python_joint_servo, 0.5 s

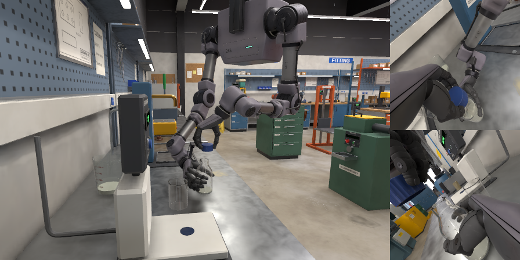R joints 13 -8 38 85 -64 -48, 351 79 66, -36 89 -28, 93 38 2, 49, tips 15 11 124, 23 73 125, 5 76 124, -14 81 121, -35 82 108. L joints -16 -5 112 -154 75 122, 332 56 191, 0 0 -100, -59 80 0, 39, tips 14 -20 124, 23 -73 125, 5 -74 126, -13 -66 122, -32 -68 109. Torso joints 721. Base. Camera 961 738 414, -63 -76 -17, -77 64 0
right.servo_j([0.223, -0.140, 0.666, 1.491, -1.110, -0.835])
right.gripper.move(0.049)
right.move_thumb(0.015, 0.011, 0.124)
right.move_index(0.023, 0.073, 0.125)
right.move_middle(0.005, 0.076, 0.124)
right.move_ring(-0.014, 0.081, 0.121)
right.move_little(-0.035, 0.082, 0.108)
left.servo_j([-0.282, -0.081, 1.948, -2.681, 1.303, 2.130])
left.gripper.move(0.039)
left.move_thumb(0.014, -0.020, 0.124)
left.move_index(0.023, -0.073, 0.125)
left.move_middle(0.005, -0.074, 0.126)
left.move_ring(-0.013, -0.066, 0.122)
left.move_little(-0.032, -0.068, 0.109)
torso.move(0.721)
base.move(0.000, 0.000, 0.000)

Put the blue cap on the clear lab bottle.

right.servo_j([0.223, -0.140, 0.666, 1.489, -1.110, -0.831])
right.gripper.move(0.034)
right.move_thumb(0.015, 0.050, 0.115)
right.move_index(0.023, 0.053, 0.120)
right.move_middle(0.006, 0.061, 0.119)
right.move_ring(-0.013, 0.073, 0.119)
right.move_little(-0.044, 0.076, 0.108)
left.servo_j([-0.215, -0.076, 1.857, -2.756, 1.173, 2.313])
left.gripper.move(0.024)
left.move_thumb(0.018, -0.042, 0.119)
left.move_index(0.022, -0.059, 0.122)
left.move_middle(0.005, -0.065, 0.123)
left.move_little(-0.032, -0.069, 0.109)
